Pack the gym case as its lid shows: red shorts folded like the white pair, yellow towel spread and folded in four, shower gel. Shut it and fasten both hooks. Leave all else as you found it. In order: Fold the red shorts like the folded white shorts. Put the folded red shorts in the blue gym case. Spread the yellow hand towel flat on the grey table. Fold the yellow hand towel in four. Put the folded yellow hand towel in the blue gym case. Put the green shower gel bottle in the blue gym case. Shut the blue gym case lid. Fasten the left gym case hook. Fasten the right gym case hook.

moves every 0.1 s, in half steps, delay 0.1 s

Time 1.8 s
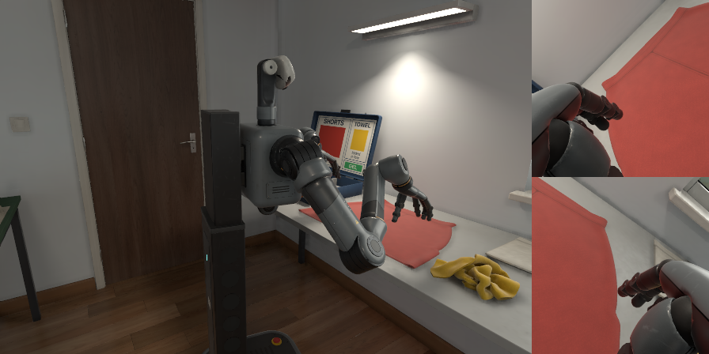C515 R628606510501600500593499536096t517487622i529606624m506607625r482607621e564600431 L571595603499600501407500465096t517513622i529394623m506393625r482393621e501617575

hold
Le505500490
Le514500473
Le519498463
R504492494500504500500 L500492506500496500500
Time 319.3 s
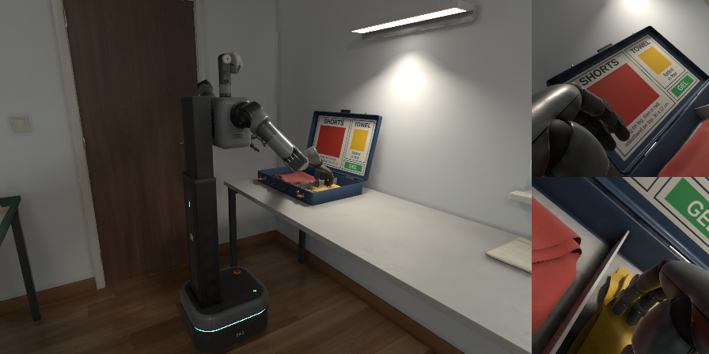C515 R583629694499600499585501553051t516514624i527581625m506580625r484580621e533573595 L489589774564576493424565509041t516482624i526425625m506425625r485424621e399492767

R500506500t500498500i500505500m500502500r500502500
Rt500493500i501510500m500507500r499507500
R500504500t500497500i500505500m500502500r500503500
R500504500t500491500i501509499m500507500r499507500
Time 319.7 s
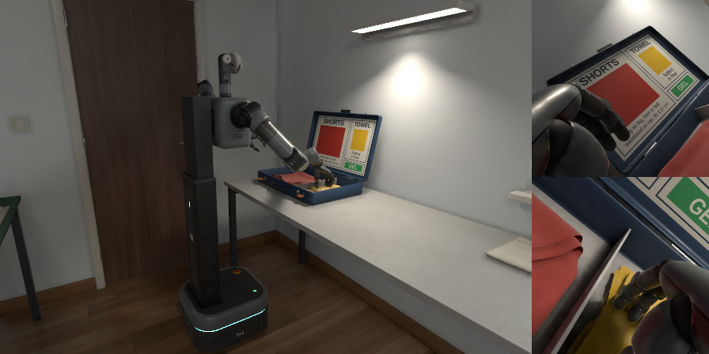C515 R583630694499600499585501553059t516510624i527588625m506584625r484584621e533573595 L489589774564576493424565509041t516482624i526425625m506425625r485424621e399492767

R500504500t500496500i500504499m500503500r500503500
R500504500t500492500i501509499m500509500r499508500
Rt500493500i501510499m500511500r499508500
Rm500511499
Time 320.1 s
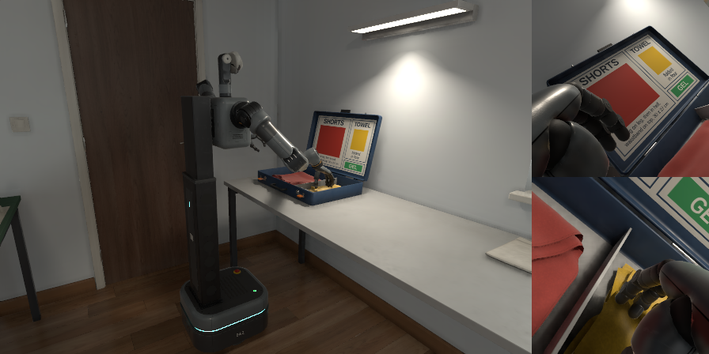C515 R583631694500600499585501553073t516503624i528595624m506590625r484590621e533573595 L489589774564576493424565509041t516482624i526425625m506425625r485424621e399492767

Rm500508499r500503500
Ri500501500m500505499
Rt501497500i500501500m500505500r500503500
hold
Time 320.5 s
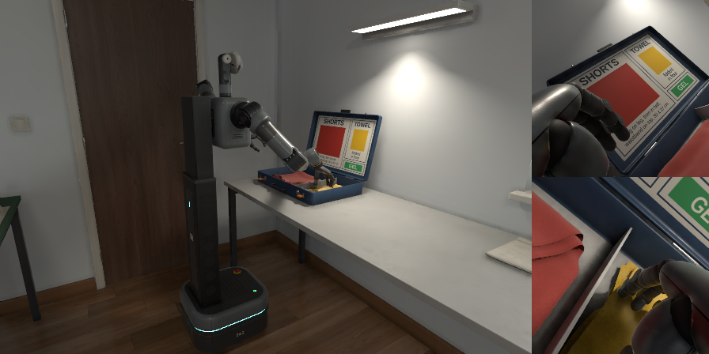C515 R583631694500600499585501553089t516497624i529603623m506602624r483597621e533573595 L489589774564576493424565509041t516482624i526425625m506425625r485424621e399492767

Rt500496499m500504500r500504500
R500502500t500497500m500504500r500503500
Rt500496499i500501500m500504500r500503500
Rt500496499i500502500m500505500r500504500
hold
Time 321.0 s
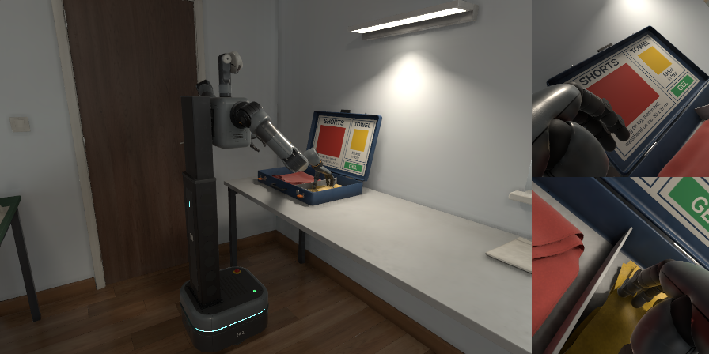C515 R583631694500600499585501553096t517491623i529606623m506606624r482603621e533574595 L489589774564576493424565509041t516482624i526425625m506425625r485424621e399492767

Ri500499500m500502500
Ri500497501
Ri500496501m500499500
Ri500495501
Ri499494501m500499500
Ri499495501m500499500
Ri499494502m500499500
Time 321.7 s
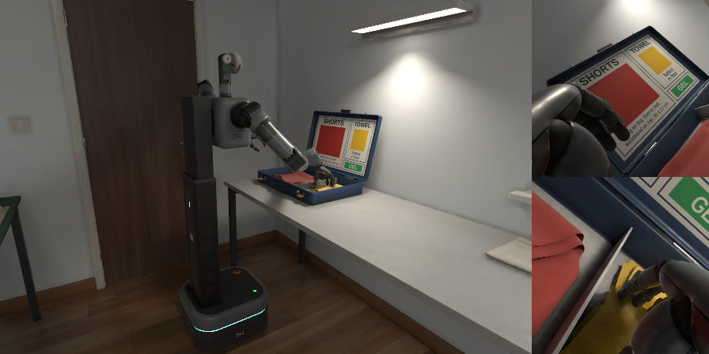C515 R583631694500600499585501553096t517490622i529601624m506606624r482605621e533574595 L489589774564576493424565509041t516482624i526425625m506425625r485424621e399492767

Rm500499500
Ri499494502m500499500
Rm500499500
hold
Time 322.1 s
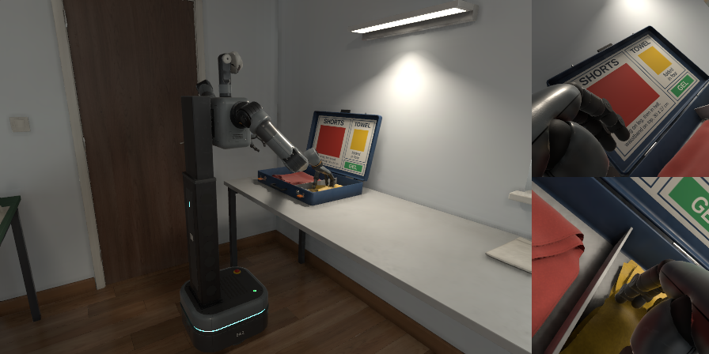C515 R583631694500600499585501553094t517490622i528595626m506605624r482605621e533574595 L489589774564576493424565509041t516482624i526425625m506425625r485424621e399492767

Ri500498500
hold
Ri500500499
Ri500501499
Ri500501500
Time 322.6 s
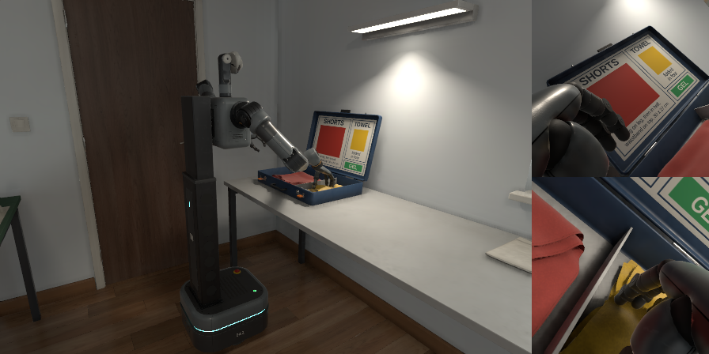C515 R583631694500600499585501553093t517490622i528594626m506604624r482605621e533574595 L489589774564576493424565509041t516482624i526425625m506425625r485424621e399492767

Ri500498501
hold
Ri500499500m500500501
hold
Ri500501500
hold
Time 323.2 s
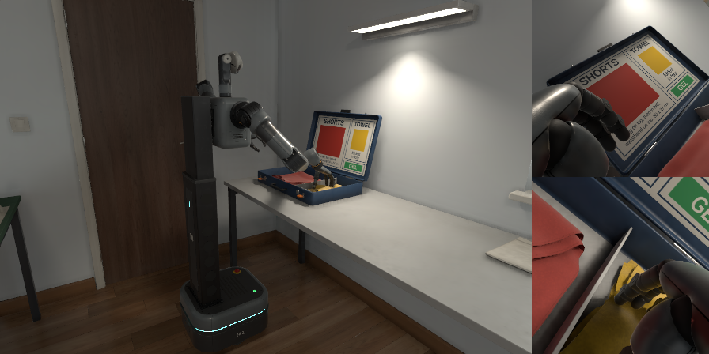C515 R583631694500600499585501553094t517490622i528595626m506604625r482605621e533574595 L489589774564576493424565509041t516482624i526425625m506425625r485424621e399492767

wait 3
Ri500501499m500500499
hold
Ri500502499
hold
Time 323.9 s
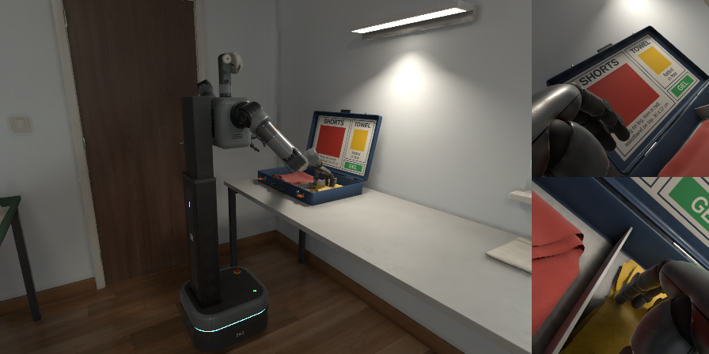C515 R583631694500600499585501553094t517489622i528595626m506605624r482605621e533574595 L489589774564576493424565509041t516482624i526425625m506425625r485424621e399492767

Ri500501500
Ri500500501
Ri500499500
Ri500498500
hold
Ri500498501
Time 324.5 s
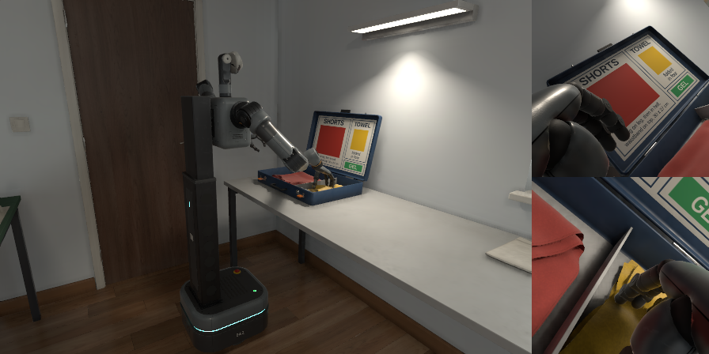C515 R583631694500600499585501553094t517489622i528595626m506605624r482605621e533574595 L489589774564576493424565509041t516482624i526425625m506425625r485424621e399492767

Ri500497501
hold
Ri500499500m500500501
hold
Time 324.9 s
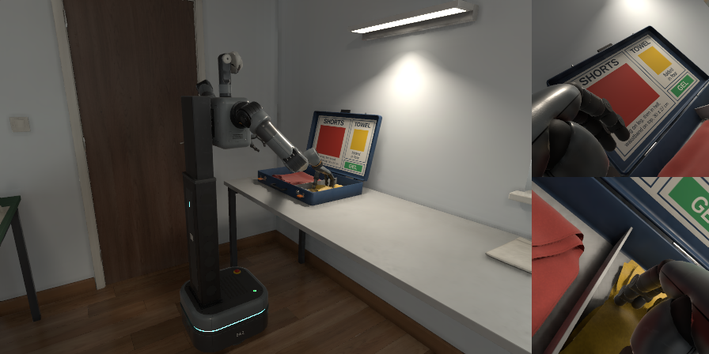C515 R583631694500600499585501553093t517489622i528593626m506604625r482605621e533574595 L489589774564576493424565509041t516482624i526425625m506425625r485424621e399492767

Ri500501500
Ri500501500
hold
Ri500501500
hold
Ri500501499m500500499
Ri500502499
hold
Ri500500501m500499500r500499500
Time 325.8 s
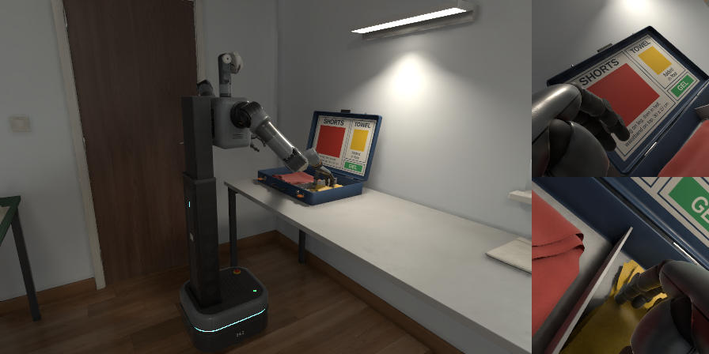C515 R583631694500600499585501553094t517489622i528595626m506605624r482605621e533574595 L489589774564576493424565509041t516482624i526425625m506425625r485424621e399492767

Rt500498499i500502500m500503500r500502500
R500502498i500503499
Ri500504498m500504500
Ri501507497r500501500
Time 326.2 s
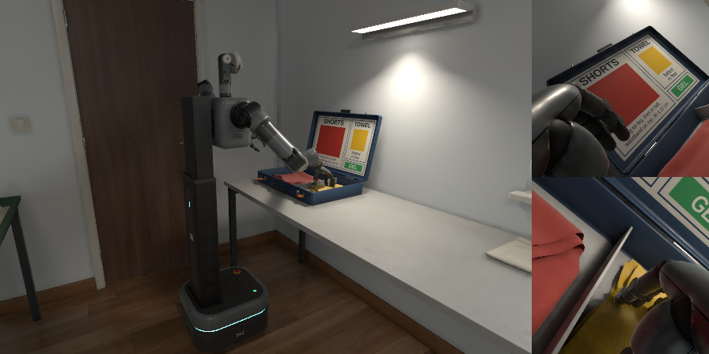C515 R583631694500600499585501553096t517488622i528595627m506606624r482606621e533574595 L489589774564576493424565509041t516482624i526425625m506425625r485424621e399492767

Ri501509497
Ri501510496
Ri501510496m500501500
Ri501510496
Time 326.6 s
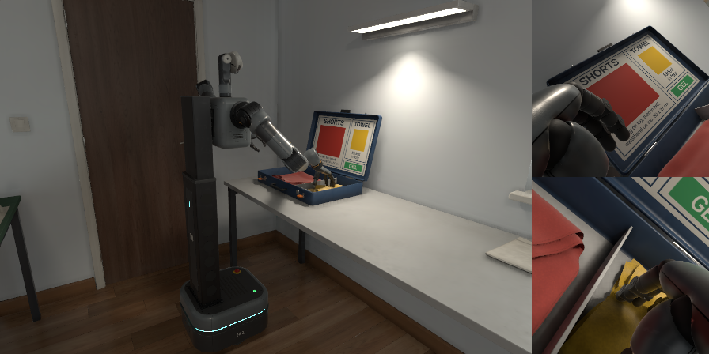C515 R583631694500600499585501553096t517488621i528600625m506608624r482607621e533574595 L489589774564576493424565509041t516482624i526425625m506425625r485424621e399492767

Ri501509496
Ri501508496
Ri501507497m500499501
Ri501507497
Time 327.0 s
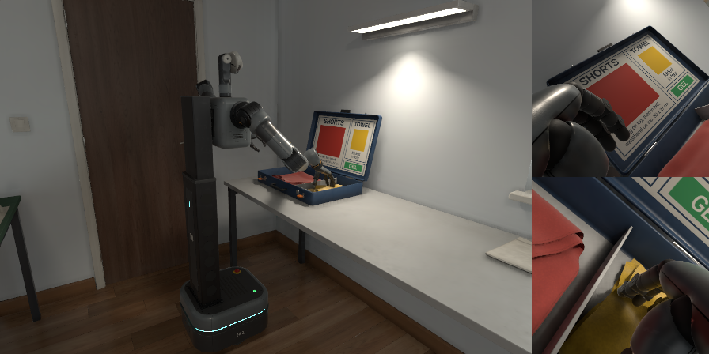C515 R583631694500600499585501553096t517488621i529606623m506608624r482607621e533574595 L489589774564576493424565509041t516482624i526425625m506425625r485424621e399492767

hold
Rm500499500
Ri500503499
Ri500502499
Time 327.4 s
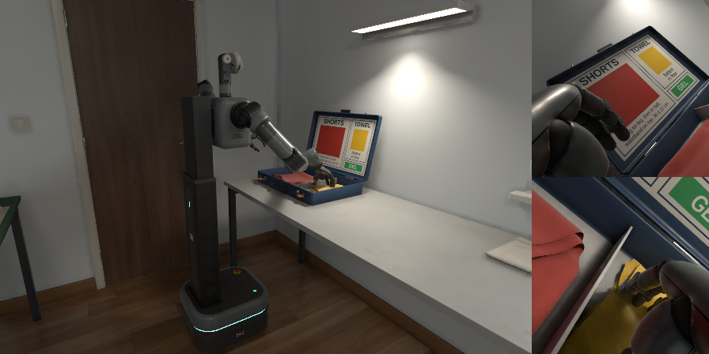C515 R583631694500600499585501553096t517488621i529609622m506608625r482607621e533574595 L489589774564576493424565509041t516482624i526425625m506425625r485424621e399492767

Ri500501499
hold
Ri500499500m500499499
Ri500498501
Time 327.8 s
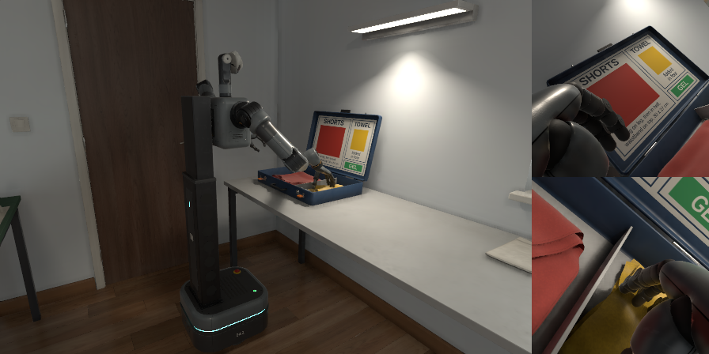C515 R583631694500600499585501553096t517488621i529610621m506607624r482607621e533574595 L489589774564576493424565509041t516482624i526425625m506425625r485424621e399492767

Ri500497502
Ri500497502m500499500
Ri500497501
Ri500497501m500499501
hold
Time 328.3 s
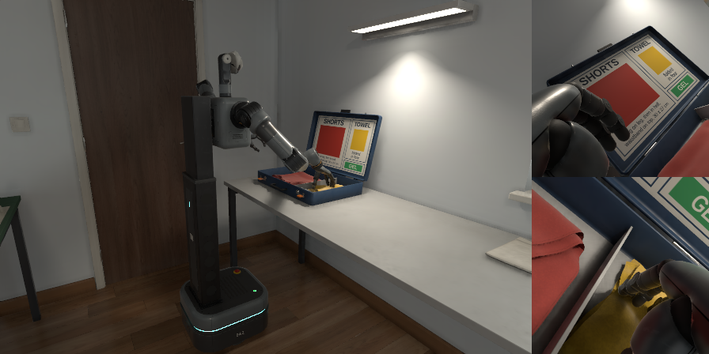C515 R583631694500600499585501553096t517488621i529606623m506607624r482607621e533574595 L489589774564576493424565509041t516482624i526425625m506425625r485424621e399492767

Ri500502499
Ri500503499
hold
R500500500
hold
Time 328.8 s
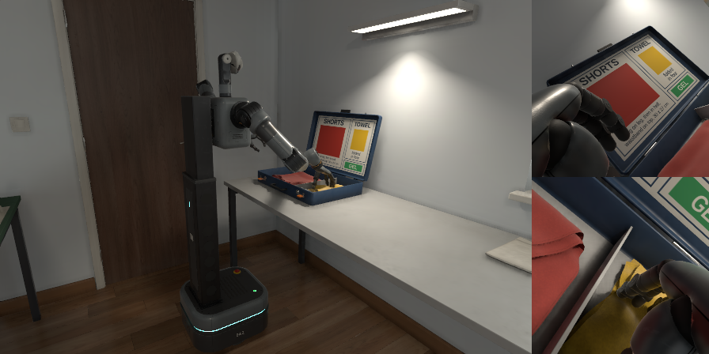C515 R583631694500600499585501553096t517488621i529604624m506607625r482607621e533574595 L489589774564576493424565509041t516482624i526425625m506425625r485424621e399492767

hold
hold
hold
hold
hold
Rm500501500
hold
hold
hold
hold
hold
hold
hold
hold
hold
hold
hold
hold
hold
hold
Rm500500499
hold
hold
hold
Rm500500501
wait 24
Rm500500499
R498500500
R494500496502502500500
R493500491
R493500491m500499501
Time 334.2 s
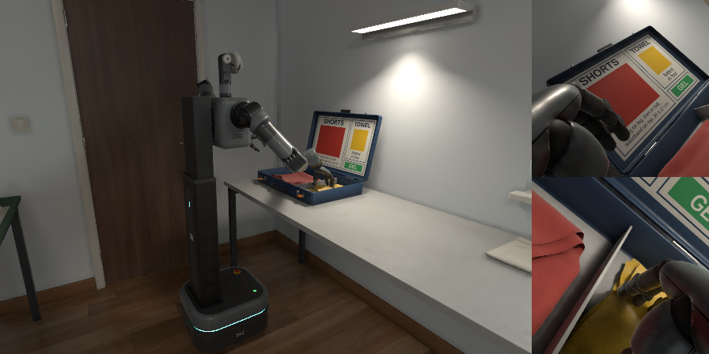C515 R582631693500600500585500552096t517488621i529605624m506607624r482607621e532574594 L489589774564576493424565509041t516482624i526425625m506425625r485424621e399492767

R493500491
R491500491
R491500493
R491502491
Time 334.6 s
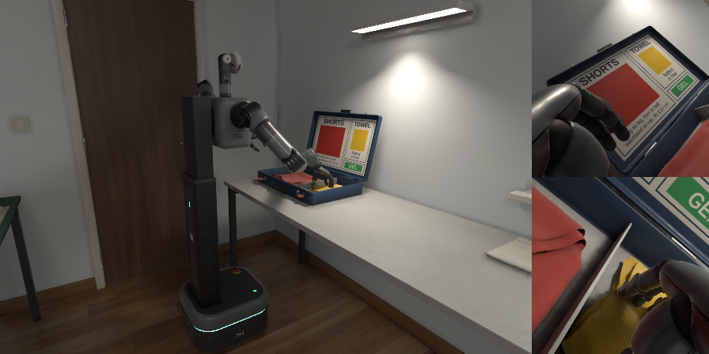C515 R580631692500600500585500552096t517488621i529605624m506607624r482607621e531574592 L489589774564576493424565509041t516482624i526425625m506425625r485424621e399492767

R493496493
R496484496
R498474498
R498470500e508486495
